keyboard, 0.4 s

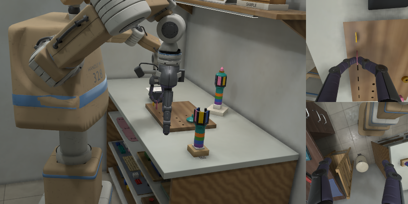R 50 347 855, 0 100 0, 1 0 100, 126, tips 0 -74 146, 0 74 147. L 49 632 1796, 0 100 0, 95 0 30, 0, tips 0 8 145, 0 -6 146. Base. Camera 701, 2 34 94, 100 -5 0

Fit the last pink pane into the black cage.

L> d11 r35 s26
